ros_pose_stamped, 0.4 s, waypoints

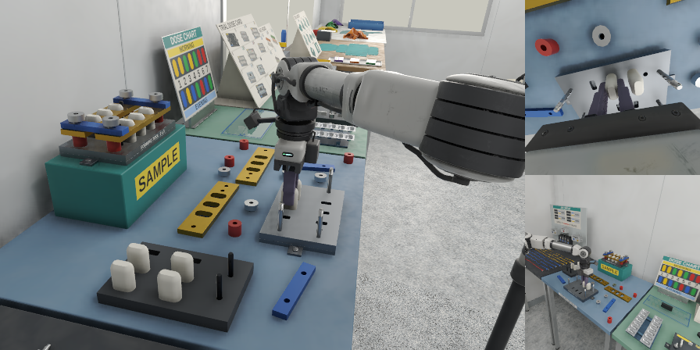R 645 -25 46, 0 0 -100, -8 -100 0, 18. Base. Camera 596 683 429, 13 -89 -44, -99 -16 4
pose: {position: {x: 0.6452, y: -0.0252, z: 0.0461}, orientation: {x: 0.999, y: -0.041, z: -0.001, w: 0.000}}
gripper: {position: 0.0180}
base: {forward: 0.0000, left: 0.0000, turn_left: 0.000}

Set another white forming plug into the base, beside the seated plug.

pose: {position: {x: 0.6452, y: -0.0253, z: 0.0453}, orientation: {x: 0.999, y: -0.041, z: 0.003, w: 0.001}}
gripper: {position: 0.0280}
base: {forward: -0.0002, left: -0.0002, turn_left: 0.000}
